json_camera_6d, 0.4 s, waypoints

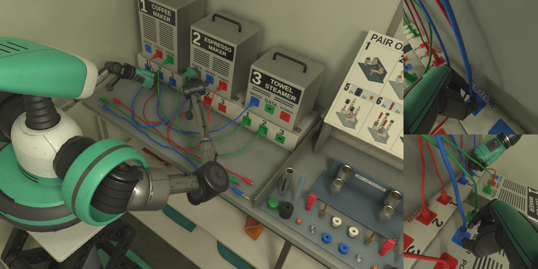R 5 -203 1377, 59 -17 79, -79 -35 50, 10, tips 15 29 124, 15 65 126, 6 43 73, -10 40 64, -21 39 58. L -206 -249 1575, 39 -32 86, -75 -66 9, 2, tips 12 -34 125, 16 -57 127, 6 -45 63, -10 -43 56, -22 -42 51. Base. Camera 983, 4 -71 -71
{"right": {"position": [0.005, -0.203, 1.377], "rotation": [-0.194, 0.919, 0.343, -0.787, -0.354, 0.505], "gripper": 0.010, "thumb": [0.015, 0.029, 0.124], "index": [0.015, 0.065, 0.126], "middle": [0.006, 0.043, 0.073], "ring": [-0.010, 0.040, 0.064], "little": [-0.021, 0.039, 0.058]}, "left": {"position": [-0.206, -0.249, 1.575], "rotation": [-0.538, 0.678, 0.500, -0.745, -0.660, 0.093], "gripper": 0.002, "thumb": [0.012, -0.034, 0.125], "index": [0.016, -0.057, 0.127], "middle": [0.006, -0.045, 0.063], "ring": [-0.010, -0.043, 0.056], "little": [-0.022, -0.042, 0.051]}, "base": [0.000, 0.000, 0.000]}

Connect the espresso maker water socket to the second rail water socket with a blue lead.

{"right": {"position": [0.001, -0.188, 1.378], "rotation": [-0.194, 0.920, 0.341, -0.787, -0.353, 0.506], "gripper": 0.013, "thumb": [0.015, 0.028, 0.125], "index": [0.015, 0.067, 0.126], "middle": [0.006, 0.043, 0.075], "ring": [-0.010, 0.040, 0.066], "little": [-0.021, 0.039, 0.058]}, "left": {"position": [-0.204, -0.251, 1.578], "rotation": [-0.537, 0.678, 0.503, -0.746, -0.659, 0.092], "gripper": 0.000, "thumb": [0.018, -0.067, 0.110], "index": [0.023, -0.024, 0.110], "middle": [0.006, -0.045, 0.063], "ring": [-0.010, -0.044, 0.055], "little": [-0.021, -0.042, 0.051]}, "base": [0.000, 0.000, 0.001]}
